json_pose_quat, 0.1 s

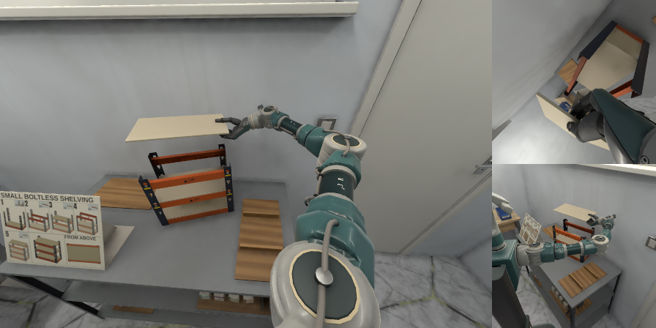R 548 -578 455, 78 53 33, 33 10 -94, 1, tips 15 40 124, 20 56 124, 3 55 124, -13 53 120, -27 58 109. Base. Head -58 36. Camera 98 -82 729, 42 -68 -60, -85 -53 0
{"arm": {"position": [0.548, -0.578, 0.455], "rotation": [0.700, -0.523, 0.247, -0.419], "gripper": 0.001, "thumb": [0.015, 0.040, 0.124], "index": [0.020, 0.056, 0.124], "middle": [0.003, 0.055, 0.124], "ring": [-0.013, 0.053, 0.120], "little": [-0.027, 0.058, 0.109]}, "base": [0.000, 0.000, 0.000], "head": [-1.015, 0.634]}

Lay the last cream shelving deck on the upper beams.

{"arm": {"position": [0.548, -0.578, 0.434], "rotation": [0.703, -0.519, 0.246, -0.420], "gripper": 0.000, "thumb": [0.016, 0.072, 0.107], "index": [0.020, 0.044, 0.120], "middle": [0.005, 0.046, 0.120], "ring": [-0.013, 0.051, 0.119]}, "head": [-1.016, 0.635]}
